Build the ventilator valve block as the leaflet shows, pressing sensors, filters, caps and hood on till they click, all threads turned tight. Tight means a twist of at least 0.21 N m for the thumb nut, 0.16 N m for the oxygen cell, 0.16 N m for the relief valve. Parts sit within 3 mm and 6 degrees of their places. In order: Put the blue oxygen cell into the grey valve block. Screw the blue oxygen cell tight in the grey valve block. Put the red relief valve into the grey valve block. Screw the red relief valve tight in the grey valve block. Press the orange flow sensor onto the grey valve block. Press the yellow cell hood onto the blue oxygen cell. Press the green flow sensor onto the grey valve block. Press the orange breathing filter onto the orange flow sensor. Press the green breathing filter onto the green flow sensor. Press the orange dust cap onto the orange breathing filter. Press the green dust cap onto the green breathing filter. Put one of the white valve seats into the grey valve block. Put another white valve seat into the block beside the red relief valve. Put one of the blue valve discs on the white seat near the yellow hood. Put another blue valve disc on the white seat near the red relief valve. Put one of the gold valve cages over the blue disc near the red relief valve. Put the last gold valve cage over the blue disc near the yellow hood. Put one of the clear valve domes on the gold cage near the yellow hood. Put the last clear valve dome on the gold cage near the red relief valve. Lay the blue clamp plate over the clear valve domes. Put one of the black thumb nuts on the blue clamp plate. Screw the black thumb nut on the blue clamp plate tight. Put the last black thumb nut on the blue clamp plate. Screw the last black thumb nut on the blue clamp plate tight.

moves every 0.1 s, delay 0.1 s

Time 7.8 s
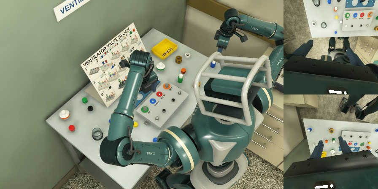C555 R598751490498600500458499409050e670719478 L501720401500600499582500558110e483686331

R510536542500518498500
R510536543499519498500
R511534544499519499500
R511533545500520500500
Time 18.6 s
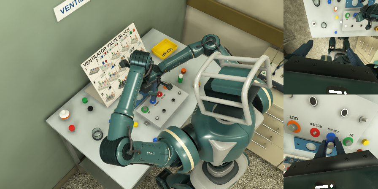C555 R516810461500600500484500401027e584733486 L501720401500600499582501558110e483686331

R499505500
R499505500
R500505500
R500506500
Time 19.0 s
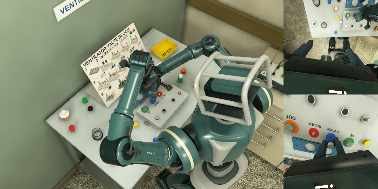C555 R516812461500600500484500401027e584734486 L501720401500600499582501558110e483686331

R500506500
R500505500
R500505500
R500504500
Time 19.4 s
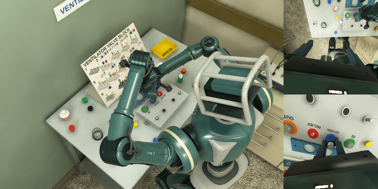C555 R516814461500600500484499401027e584735486 L501720401500600499582501558110e483686331

hold
hold
R500503500500521500500e499498499
R500503500500543501500
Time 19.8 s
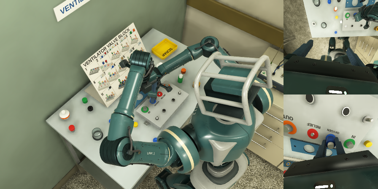C555 R516814461500600500474500403027e583735486 L501720401500600499582501558110e483686331

R500503500499554501500
R500503500499555501500e498494498
R500503500499555501500
R500503500499555501500
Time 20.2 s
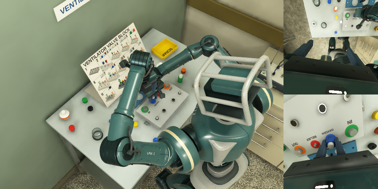C555 R516814461500600500409500458027e583732485 L501720401500600499582501558110e483686331

R500503500499555501500
R500503500499555501500
R500503500499556501500
R500503500499555501500e499493498
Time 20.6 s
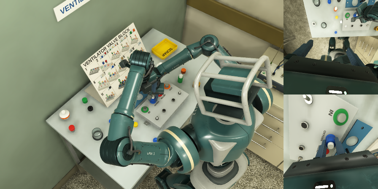C555 R516814461500600500403500525027e582731485 L501720401500600499582501558110e483686331

R500502500499555502500
R500502500500555502500
R500502500500555501500
R500502500500555501500
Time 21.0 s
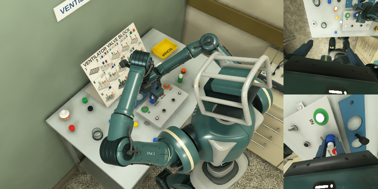C555 R516814461500600499448501585027e581728483 L501720401500600499582501558110e483686331

R500502500500555501500e497492496
R500502500500555501500
R500502500500555501500
R500502500500555501500e497488494
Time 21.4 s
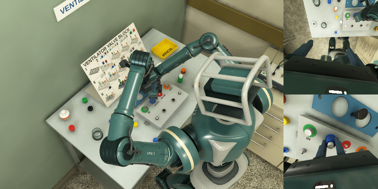C555 R516814461500600499533501595027e580725482 L501720401500600499582501558110e483686331

R499502500500555501500
R499502500500555501500
R499502499500555501500
R499502499500555501500
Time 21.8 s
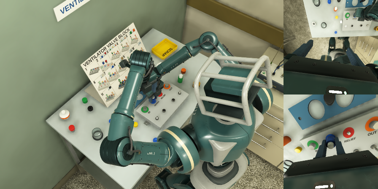C555 R516814461500600499590500544027e578720479 L501720401500600499582501558110e483686331

R499502499500556501500
R499502499500555501500
R499501499500554501500
R499501499500555501500e497494495
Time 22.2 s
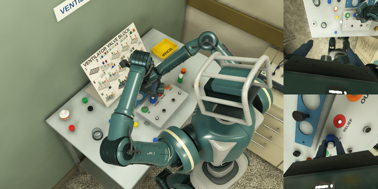C555 R516814461500600500595500468027e576716476 L501720401500600499582501558110e483686331

R499501499500555501500
R499501499500551501511
R499501499500533501500
R499501499500514501500
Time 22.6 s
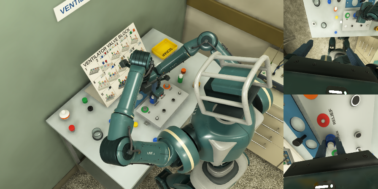C555 R516815461500600499561500421038e575714473 L501720401500600499582501558110e483686331

R500500500
R501500500500496500500
R500500501501478500500
R500500500501458500500
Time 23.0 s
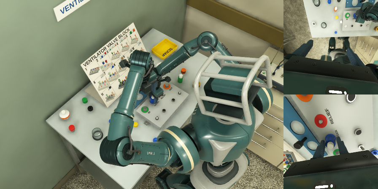C555 R516814461500600500569500428038e575714474 L501720401500600499582501558110e483686331

R500500500500448500500
R501501501500446500500
R500500501501446500500
R500500500501446500500
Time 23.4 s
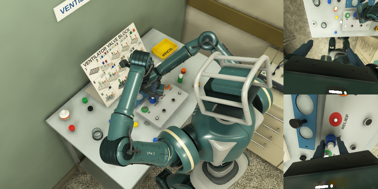C555 R516814461499600500600501506038e578719478 L501720401500600499582501558110e483686331

R500500500500446500500
R500501500500446500500
R500500500501446500500
R500500500501446500500
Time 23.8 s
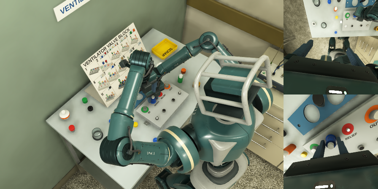C555 R516814461499600500574501567038e580723481 L501720401500600499582501558110e483686331

R500500500501446500500
R500500500500446500500
R500500500500446500500
R500501501501446500500e502504502
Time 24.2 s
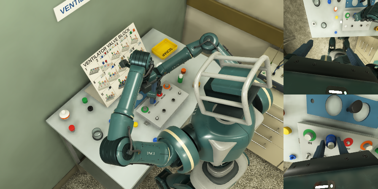C555 R516814461499600499506501600038e581727484 L501720401500600499582501558110e483686331

R500500500501445500500
R500500500501446500500
R500500500500445500500
R500501500500446499500
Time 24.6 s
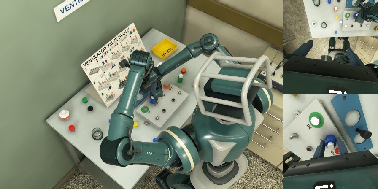C555 R516815461499600500434500575038e582730485 L501720401500600499582501558110e483686331

R500500500501446499500
R500500500501446500500
R500500500500446500500
R500500500500445500500e501502501
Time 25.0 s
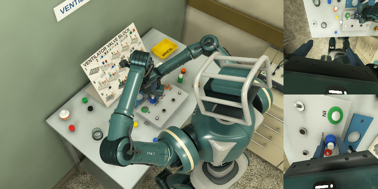C555 R516815461499600500400499507038e583733486 L501720401500600499582501558110e483686331

R500500500501446500500
R500500500501445500500
R500501500500446499500
R500500501500446500500
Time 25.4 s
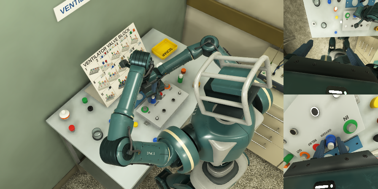C555 R516815461499600499424499435038e583734486 L501720401500600499582501558110e483686331

R500500500501446500500
R500500500501445500500
R500500500501446500500
R500500501500449500500
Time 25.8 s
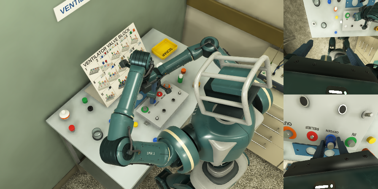C555 R516814461499600500491500400038e584737487 L501720401500600499582501558110e483686331

R500500500500467499500
hold
R500500499500498500500
R500500500500500500483
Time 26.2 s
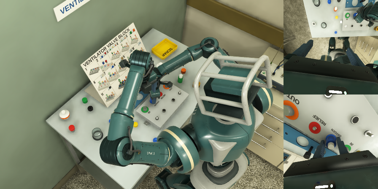C555 R516815461500600499521499402038e584737487 L501720401500600499582500558110e483686331

hold
R500500500
hold
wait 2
R500500500500522501500e499495499
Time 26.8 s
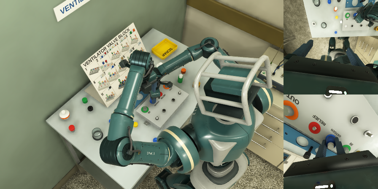C555 R516815461500600499521499402028e584737487 L501720401500600499582501558110e483686331

R500500500500544501500
R500500500500553500500
R500500500500554500500
R500500500500555500500
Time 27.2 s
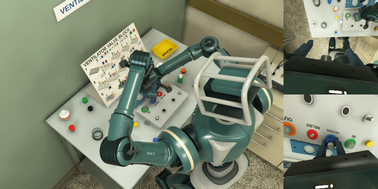C555 R516815461500600500454500411028e583736486 L501720401500600499582501558110e483686331

R500500500499554500500e500493499
R500500500499554501500
R500500500500554501500
R500500500499555501500
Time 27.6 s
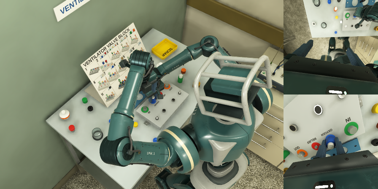C555 R516815461500600500405500469028e583733486 L501720401500600499582501558110e483686331

R500500500499554501500
R500500500499555501500
R500499500500555501500e499492498
R500499500500554501500
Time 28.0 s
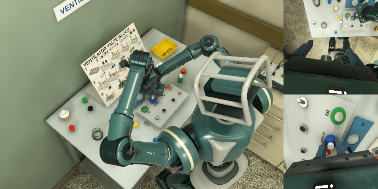C555 R516815461500600499407500536028e582732485 L501720401500600499582501558110e483686331

R500499500500554501500
R500499500500555501500
R500499500500555501500e498492497
R500499500500554501500
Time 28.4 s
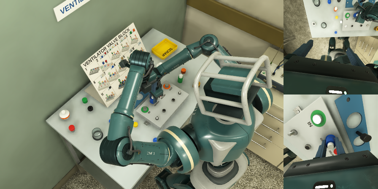C555 R516815461500600499468500595028e582729484 L501720401500600499582501558110e483686331

R500499500500554501500
R500499500500555501500e496490495
R500499500499554501500
R499499500499555501500
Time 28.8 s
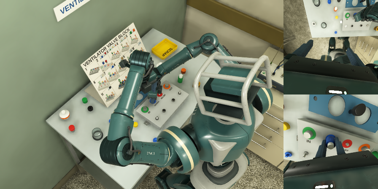C555 R516815461500600500544500590028e580725482 L501720401500600499582501558110e483686331

R499499500499554500500
R499499500499554501500
R499499500499554501500e496488493
R499499499499554501500
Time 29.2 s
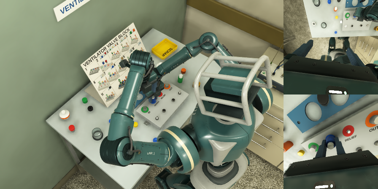C555 R516815461500600500594500534028e579722480 L501720401500600499582501558110e483686331

R499499499499554501500
R499499499499555501500
R499498499499554501500
R499498499500555501500
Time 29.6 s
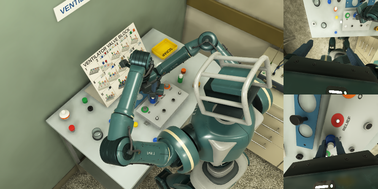C555 R516815461500600500591500458028e577718477 L501720401500600499582501558110e483686331

R499498499500551501510
R499498499500533501500
R499498499500513501500
hold
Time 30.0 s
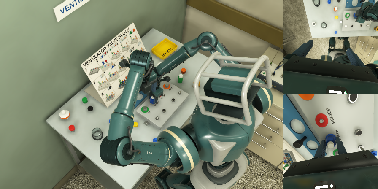C555 R516814461500600500560500420038e575714474 L501720401500600499582501558110e483686331

R501501501500496500500
R501501501500478500500
R501500500500458500500
R500500500501448500500
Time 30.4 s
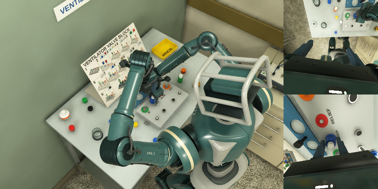C555 R516815461499600499575500434038e577716476 L501720401500600499582501558110e483686331

R500500500501446500500
R500501500501446500500
R500500500500446500500
R500500500500446500500
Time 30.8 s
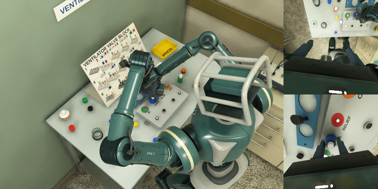C555 R516815461499600500600501505038e579721480 L501720401500600499582501558110e483686331

R500500501501446500500
R500500500501446500500
R500500500501445500500
R500500500501446500500e502505503
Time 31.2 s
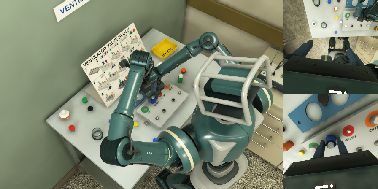C555 R516814461499600500560501580038e580725482 L501720401500600499582501558110e483686331

R500501500501446500500
R500500500500446500500
R500500500500446499500
R500500501501446500500
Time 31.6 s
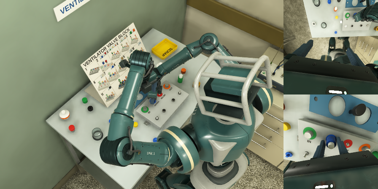C555 R516814461499600499487500599038e581728484 L501720401500600499582501558110e483686331

R500501500501445500500
R500500500500446500500
R500500500500446499500
R500500501501446500500e501502501
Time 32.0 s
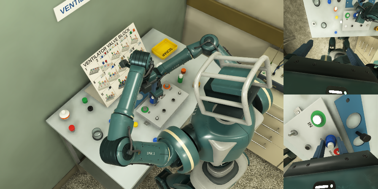C555 R516815461500600499421500561038e582732485 L501720401500600499582501558110e483686331

R500500500501446500500
R501500500501445500500
R500500500500445500500
R500500500500445500500
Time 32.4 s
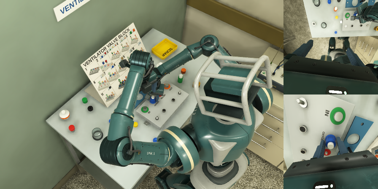C555 R516815461499600500401499488038e583733486 L501720401500600499582501558110e483686331

R500500500501446499500
R500500500501446499500
R500500500500446500500
R500500500500446500500e501503501
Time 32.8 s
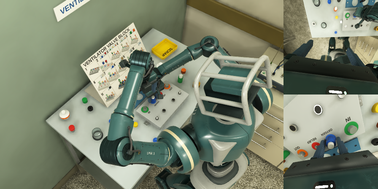C555 R516814461500600500431499428038e584736486 L501720401500600499582501558110e483686331

R500500500501446500500
R500500500501445500500
R500500500500449500500
R500500500500467500500
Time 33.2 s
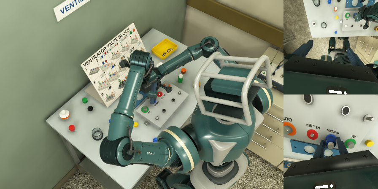C555 R516814461499600500501500400038e584737487 L501720401500600499582500558110e483686331

hold
hold
R500500500500500500484
hold
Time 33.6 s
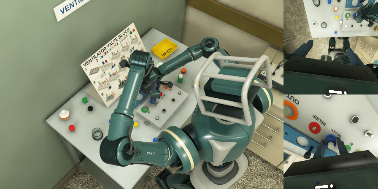C555 R516814461499600499520500402038e584737487 L501720401500600499582501558110e483686331

hold
hold
hold
hold
R500500500500523500500
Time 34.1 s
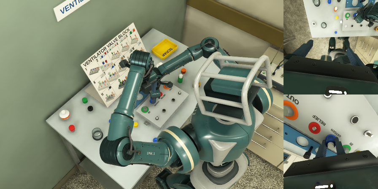C555 R516814461499600499520499402027e584737487 L501720401500600499582501558110e483686331

R500500500500547500500e498493498
R500500500500558500500
R500500500499558500500
R500500500499557500500
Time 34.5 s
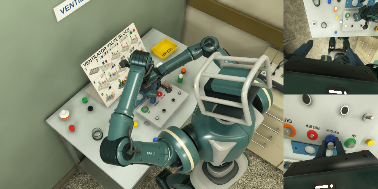C555 R516815461499600500459500409027e584735486 L501720401500600499582501558110e483686331

R500500500499558500500
R500500500499559501500e500493499
R500500500499559501500
R500500500499558501500
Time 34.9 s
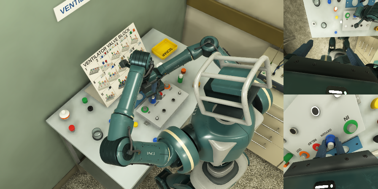C555 R516815461500600500405500469027e583733485 L501720401500600499582501558110e483686331

R500500500499558501500
R500500500499558501500
R500500500499559502500e500493499
R500499500499559502500
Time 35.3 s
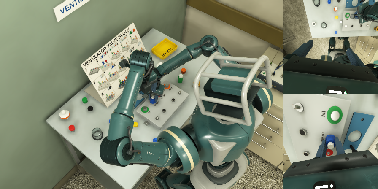C555 R516815461500600500419500558027e582731485 L501720401500600499582501558110e483686331

R500499500499558501500
R500499500500558501500
R500499500500558501500e499490497
R500499500500559501500
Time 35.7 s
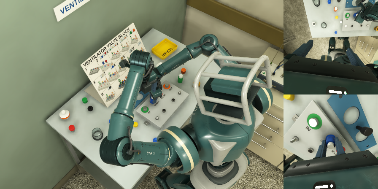C555 R516815461500600500478500598027e581728484 L501720401500600499582501558110e483686331

R500499500500557501500
R500499500500558501500
R499499500500558501500e497490495
R499499500499559501500
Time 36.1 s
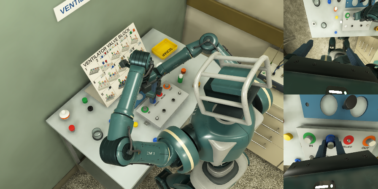C555 R516815461500600500566500576027e580725482 L501720401500600499582501558110e483686331

R499499500499558501500
R499499500500558501500e496488493
R499499499500558501500
R499499499499558501500
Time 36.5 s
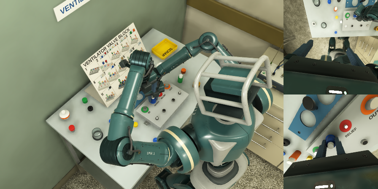C555 R516815461500600500600500502027e578721479 L501720401500600499582501558110e483686331

R499499499499558501500
R499498499500558501500
R499498499500555501511e495485489
R499498499500535501500
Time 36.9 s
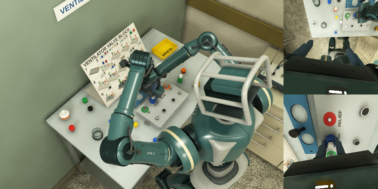C555 R516815461500600500576499435027e576716476 L501720401500600499582501558110e483686331

R499498499500514501500
hold
R501501501500497500500
R501501501500479500500
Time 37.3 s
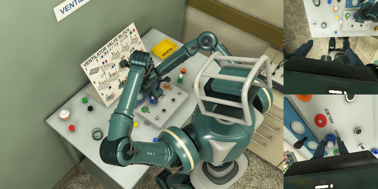C555 R516814461500600500561500421038e576715475 L501720401500600499582501558110e483686331

R501501500500459500500
R500500500500448500500
R500500500501446500500
R500500500501447500500
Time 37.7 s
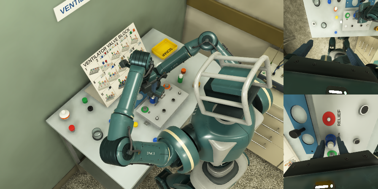C555 R516814461499600499594500467038e578719478 L501720401500600499582501558110e483686331

R500500500501447500500
R500500501500447500500
R500500500500447500500
R500500500501447500500
